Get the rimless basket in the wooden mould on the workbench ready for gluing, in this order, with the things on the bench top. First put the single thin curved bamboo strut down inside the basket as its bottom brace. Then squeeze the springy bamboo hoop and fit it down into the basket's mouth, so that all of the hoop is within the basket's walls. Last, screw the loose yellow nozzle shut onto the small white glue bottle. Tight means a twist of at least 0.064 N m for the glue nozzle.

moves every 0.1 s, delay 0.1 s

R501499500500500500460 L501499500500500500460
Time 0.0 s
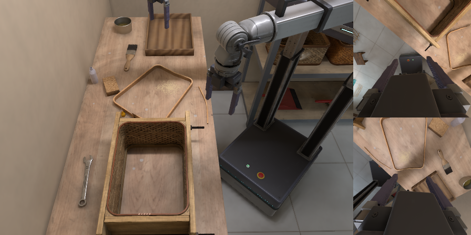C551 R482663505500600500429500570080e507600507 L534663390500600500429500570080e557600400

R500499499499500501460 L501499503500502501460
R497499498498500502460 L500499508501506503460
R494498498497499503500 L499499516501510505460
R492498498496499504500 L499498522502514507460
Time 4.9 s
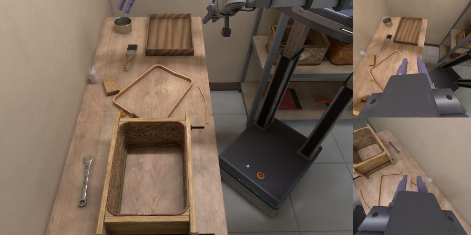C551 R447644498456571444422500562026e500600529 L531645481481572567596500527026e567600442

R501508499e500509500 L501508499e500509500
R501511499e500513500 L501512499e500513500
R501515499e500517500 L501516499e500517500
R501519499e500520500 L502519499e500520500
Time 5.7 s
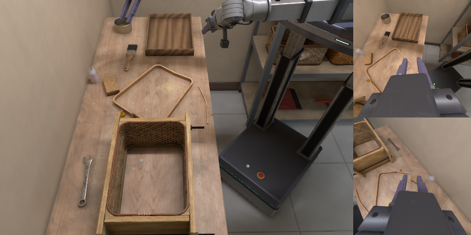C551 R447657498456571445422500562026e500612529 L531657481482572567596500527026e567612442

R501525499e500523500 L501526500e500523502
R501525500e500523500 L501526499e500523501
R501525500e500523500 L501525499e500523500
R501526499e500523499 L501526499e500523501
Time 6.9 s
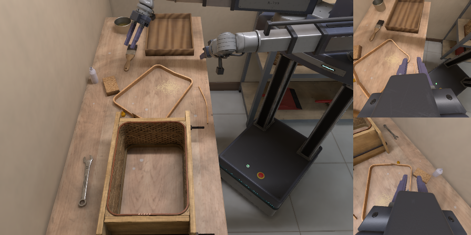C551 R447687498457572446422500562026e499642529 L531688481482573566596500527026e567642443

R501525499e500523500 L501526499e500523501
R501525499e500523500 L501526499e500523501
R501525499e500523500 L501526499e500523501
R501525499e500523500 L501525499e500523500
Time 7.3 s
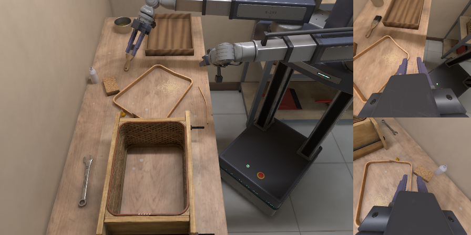C551 R447697498457572445422500562026e500652529 L531698481482573566596500527026e567652443

R501525499e500523500 L501525499e500523500
R501526499e500523500 L501526499e500523501
R501525500e500523500 L501525499e500523501
R501525500e500523500 L501526499e500523501
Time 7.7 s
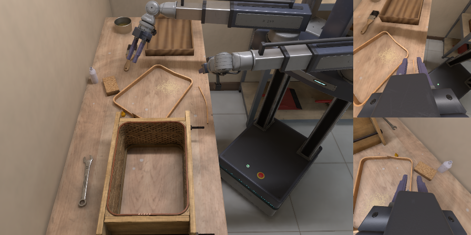C551 R447707498457572446422500562026e499662529 L531708481482573566596500527026e567662443

R501525499e500523500 L501526499e500523501
R501525499e500523499 L501526500e500523501
R501525499e500523500 L501526500e500523501
R501524500e500523500 L501525499e500523500
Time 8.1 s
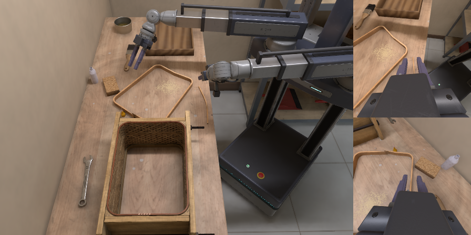C551 R448717498457572446422500562026e500672529 L531718481482573566596500527026e567672443

R501525499e500523500 L501526499e500523500
R501524499e500523500 L501525499e500523500
R501522499e501523501 L501522499e500523499
R501518500e502522502 L501518499e501522497
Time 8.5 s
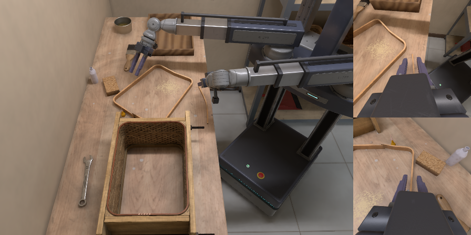C551 R448727498457572445422500562026e500682529 L531728481482573566596500527026e567682443

R501513500e501517502 L501514499e500517498
R501508499e500510500 L501509500e500510500
R501504499e500505500 L501504500e500505500
hold
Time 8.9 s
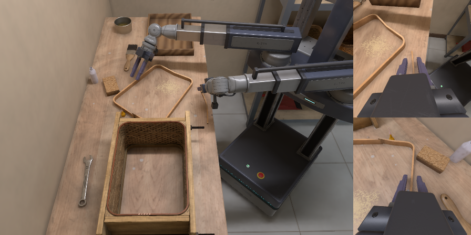C551 R448734498456571444422500562026e500689530 L531734481481572567596500527026e567689442

L500499499
hold
hold
hold
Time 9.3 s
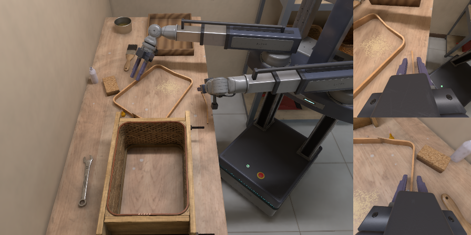C551 R448734498456571445422500562026e500690530 L531735481481572567596500527026e567690442

L501509500494499498500
L501517500488499497500
L500518500487500497500
L500512499491500498500
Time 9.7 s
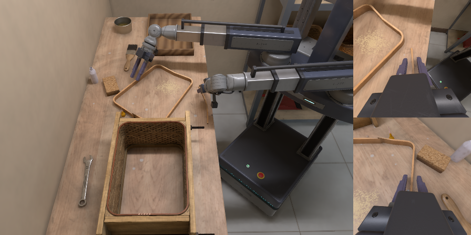C551 R448734498456571445422500562026e500690529 L531739482483579559596500527026e566690446

L500506499495500499500
hold
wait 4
L501499500
hold
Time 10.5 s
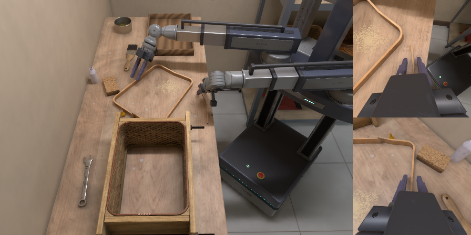C551 R448734498456571445422500562026e500690529 L530742482484583554596500527026e565690449

hold
hold
L501499499500500500474
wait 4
L500499500
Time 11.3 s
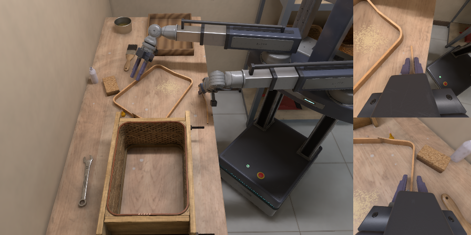C551 R448734498456571445422500562026e500690529 L531742482485583554596500527007e565690449

hold
hold
L501499499
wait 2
R500497499 L501498499
R500493499e500495500 L501494499e500495500
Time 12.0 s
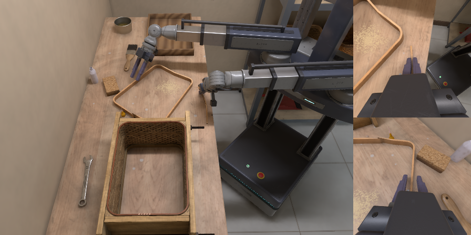C551 R448734498456571445422500562026e500690529 L530742482484583554596500527004e565690449

R501487499e500489500 L501488499e500489500
R501481499e501483500 L501481500e500483500
R501476500e501479501 L501476500e500479499
R501471500e501477502 L500471500e500477498
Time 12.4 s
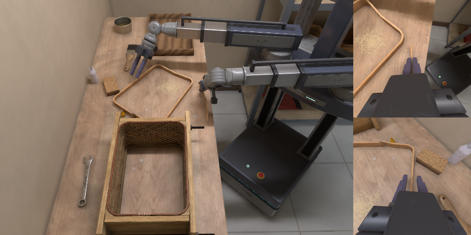C551 R448729498456571445422500562026e500686529 L531737482484583554596500527004e565686449

R501468499e503477503 L500469499e500477496
R501469499e502477502 L501469499e500477497
R500471499e500477501 L501471499e500477499
R500471500502500499500e500477501 L501471500498500499500e500477499
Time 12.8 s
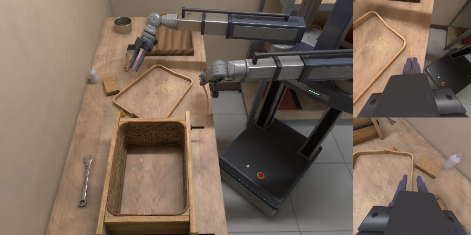C551 R448718498455569443422500562026e501676530 L531726482484582555596500527004e566676448

R501472499e500477501 L500472500e499477500
R501472499e501477500 L501472499e500477500
R501472499e500477500 L501471499e501477499
R501472499e500477501 L501472499e501477499
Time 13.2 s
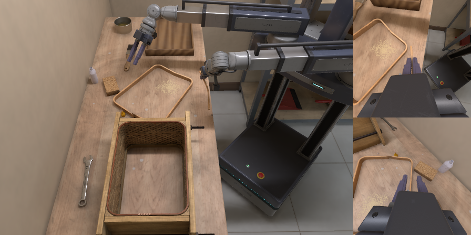C551 R447708498455569444422500562026e501666530 L530716482484582555596500527004e565666449

R501472499e500477501 L501472499e500477500
R501472499e500477500 L501472499e500477500
R501472499e500477500 L501472499e501477500
R501472499e500477501 L501472499e500477500
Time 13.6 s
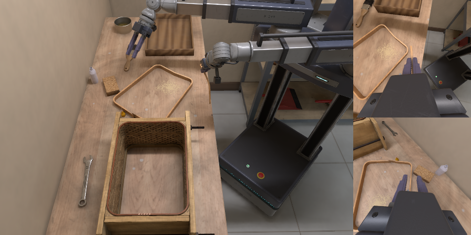C551 R447698498455569444422500562026e501656530 L530706482484582555596500527004e565656449

R501473499e500477500 L501473500e500477500
R501476499e499477499 L501476500e500477502
R501482499e498480498 L501481499e499480503
R501488499e498488499 L500488499e499488501
